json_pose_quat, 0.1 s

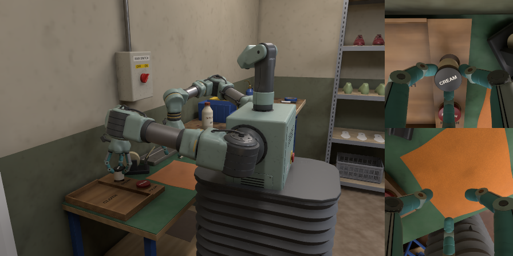R 435 -166 124, 0 0 -100, -89 -45 0, 58, tips 0 -37 147, 32 19 146, -32 19 146. L 619 2 77, 14 0 -99, 44 -89 7, 36, tips 0 26 146, 23 -14 146, -22 -13 146. Base. Camera -142 917 571, 40 -88 -27, -91 -41 -1
{"right": {"position": [0.435, -0.166, 0.124], "rotation": [0.001, 0.852, -0.524, 0.002], "gripper": 0.058, "thumb": [0.000, -0.037, 0.147], "index": [0.032, 0.019, 0.146], "middle": [-0.032, 0.019, 0.146]}, "left": {"position": [0.619, 0.002, 0.077], "rotation": [0.019, 0.971, 0.230, 0.069], "gripper": 0.036, "thumb": [0.000, 0.026, 0.146], "index": [0.023, -0.014, 0.146], "middle": [-0.022, -0.013, 0.146]}, "base": [0.000, 0.000, 0.000]}

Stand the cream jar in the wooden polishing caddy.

{"right": {"rotation": [0.002, 0.852, -0.524, 0.002]}, "left": {"position": [0.623, 0.001, 0.074], "gripper": 0.022, "thumb": [0.000, 0.013, 0.141], "index": [0.007, -0.005, 0.138], "middle": [-0.007, -0.004, 0.139]}}
